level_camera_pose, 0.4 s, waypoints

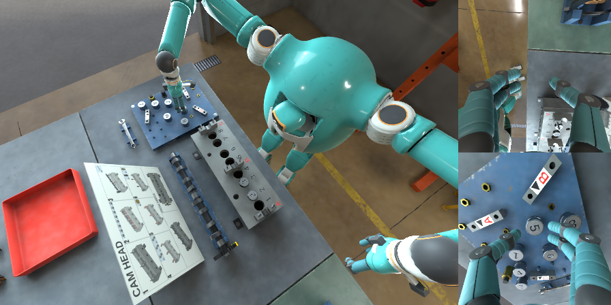R -222 763 588, 1 100 0, 13 0 -99, 43, tips 0 -31 145, 12 29 146, -12 30 147. L 338 610 -20, 1 100 0, -85 1 -53, 46, tips 0 33 146, 12 -31 147, -12 -31 147. Base. Camera 822, -1 91 41, 100 1 0
R444691397501600500513500401043t500500500i500500500m500500500 L585653245501600500415501447046t500500500i500500500m500500500 B500500500

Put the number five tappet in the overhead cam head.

R444697397500600500514500401043
